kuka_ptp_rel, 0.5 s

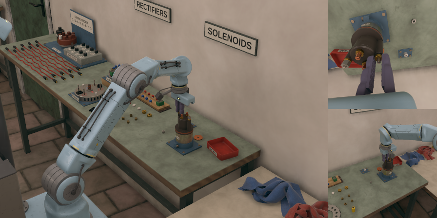R joints -2 41 18 69 -37 85 -6, 657 125 162, 0 0 -100, -2 100 0, 13. Torso joints 488. Camera -399 -1164 1080, 53 70 -48, 79 -61 -1

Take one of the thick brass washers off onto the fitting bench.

PTP_REL {A1 -3.15, A2 -1.86, A3 -2.52, A4 -3.82, A5 -0.46, A6 6.85, A7 6.55}
GRIP(8.4)
